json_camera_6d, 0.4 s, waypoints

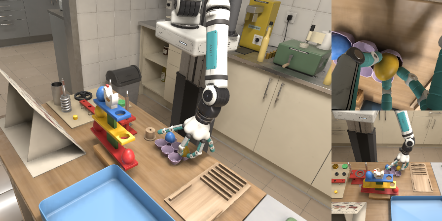R 76 149 947, -36 78 51, -5 52 -85, 36, tips 0 -26 147, 111 -36 130, 15 21 147, -16 21 147, -112 -36 130. Base. Camera 657, 9 -85 -52
{"arm": {"position": [0.076, 0.149, 0.947], "rotation": [0.932, 0.332, 0.145, -0.055, 0.525, -0.850], "gripper": 0.036, "thumb": [0.000, -0.026, 0.147], "index": [0.111, -0.036, 0.130], "middle": [0.015, 0.021, 0.147], "ring": [-0.016, 0.021, 0.147], "little": [-0.112, -0.036, 0.130]}, "base": [0.000, 0.000, 0.000]}

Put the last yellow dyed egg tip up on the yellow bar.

{"arm": {"position": [0.070, 0.124, 0.925], "rotation": [0.927, 0.334, 0.171, -0.035, 0.530, -0.847], "gripper": 0.020, "thumb": [0.000, -0.019, 0.143], "index": [0.101, -0.033, 0.138], "middle": [0.011, 0.015, 0.145], "ring": [-0.012, 0.016, 0.144], "little": [-0.101, -0.033, 0.139]}, "base": [0.000, 0.000, 0.000]}
